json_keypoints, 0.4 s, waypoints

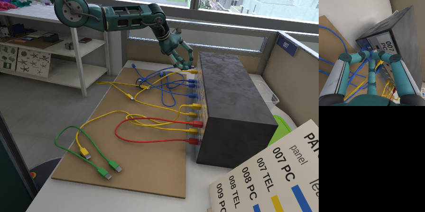R 610 -138 121, 52 -50 -69, -34 -86 37, 10, tips 0 -15 151, 8 5 149, -13 8 151. Base. Camera 35 -687 442, 52 64 -57, 81 -59 7
{"arm": {"points": [547.4, -78.0, 204.1, 615.1, -125.2, 115.7, 604.8, -151.1, 126.7], "thumb": [0.0, -15.4, 151.3], "index": [7.9, 4.6, 149.0], "middle": [-13.3, 7.7, 151.3]}, "base": [0.0, 0.0, 0.000]}

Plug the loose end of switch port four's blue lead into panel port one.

{"arm": {"points": [547.4, -78.2, 204.4, 613.3, -129.7, 117.8, 606.4, -147.0, 125.1], "thumb": [-0.5, -7.0, 147.4], "index": [5.6, 3.2, 147.5], "middle": [-4.6, -2.4, 146.2]}, "base": [0.2, 0.0, 0.000]}
